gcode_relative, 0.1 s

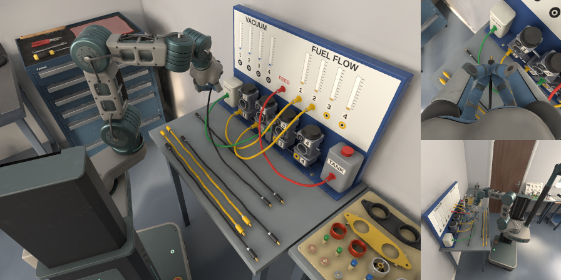R 255 -479 245, 48 -26 -84, -85 -38 -36, 4, tips 0 -8 159, 10 0 160, 0 15 157, -15 0 157. Base. Camera -591 -283 800, 70 -14 -70, -26 -96 -7

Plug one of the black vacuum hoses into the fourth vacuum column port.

G91 G1 X-7.1 Y-15.1 Z1.2 A-1.1 B-1.2 C-5.6 S0.0
